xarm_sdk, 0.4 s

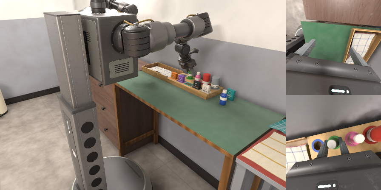R 657 -41 67, 47 0 -88, -1 -100 0, 32. L 437 317 167, 0 0 -100, 99 -16 1, 110. Base. Camera -369 -887 547, 53 72 -44, 80 -60 -2
right.set_servo_cartesian([656.8, -41.1, 66.8, -179.9, -28.2, -0.8])
right.set_gripper_position(251)
left.set_servo_cartesian([437.0, 316.8, 167.0, 179.7, 0.2, 81.0])
left.set_gripper_position(850)
base.move(0.0, 0.0, 0.0)

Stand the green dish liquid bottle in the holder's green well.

right.set_servo_cartesian([656.9, -41.6, 55.5, -179.9, -28.2, -0.8])
right.set_gripper_position(233)
left.set_servo_cartesian([436.9, 316.5, 167.1, 179.7, 0.2, 81.0])
